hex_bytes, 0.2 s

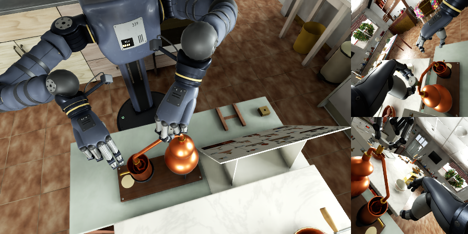R -188 516 188, 17 93 -34, 56 -37 -74, 65, tips 15 7 124, 24 87 125, 6 86 125, -10 40 66, -21 39 59. L -18 446 228, 4 99 -11, 53 7 84, 22, tips 14 -27 124, 23 -66 125, 7 -63 124, -10 -43 56, -22 -42 51. Camera 834, -2 86 51, 100 2 0

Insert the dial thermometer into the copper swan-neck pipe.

80080080080080080053B80080080080080080080080080080080080080080080080B80684E800800800EDE800800800800800800800800800800800800800800800
